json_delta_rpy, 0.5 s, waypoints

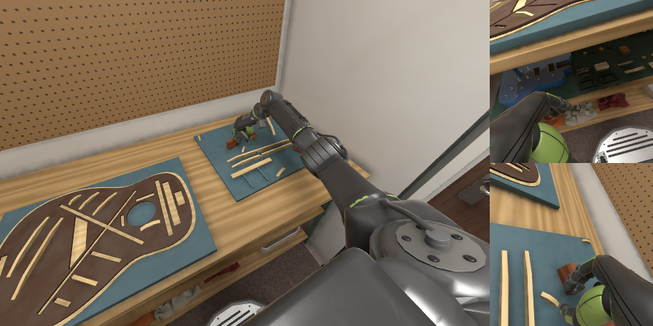R 654 -340 926, 8 -7 -99, 66 75 0, 19, tips 15 30 124, 23 64 125, 6 64 125, -10 40 66, -21 40 60. L 146 220 773, -8 -38 -92, -98 -13 14, 96, tips 15 12 123, 21 -106 124, 4 -106 125, -13 -107 122, -28 -104 102. Base. Head -29 46. Camera 92 -39 1433, 61 -33 -72, -48 -88 0

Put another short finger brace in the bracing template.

{"right": {"position": {"x": -7.2, "y": 6.1, "z": -37.5}, "rotation": {"roll": -0.3, "pitch": -0.5, "yaw": -0.1}, "thumb": {"thumb_x": -0.1, "thumb_y": -0.1, "thumb_z": 0.0}, "index": {"index_x": 0.8, "index_y": -0.1, "index_z": -0.2}, "middle": {"middle_x": 0.0, "middle_y": 0.1, "middle_z": 0.0}, "ring": {"ring_x": 0.0, "ring_y": 0.2, "ring_z": -0.8}, "little": {"little_x": 0.2, "little_y": 0.0, "little_z": 0.1}}, "left": {"thumb": {"thumb_x": 0.0, "thumb_y": -0.1, "thumb_z": 0.0}}, "base": {"forward": -0.1, "left": 0.2, "turn_left": 0.0}, "head": {"pan": 0.1, "tilt": 0.0}}
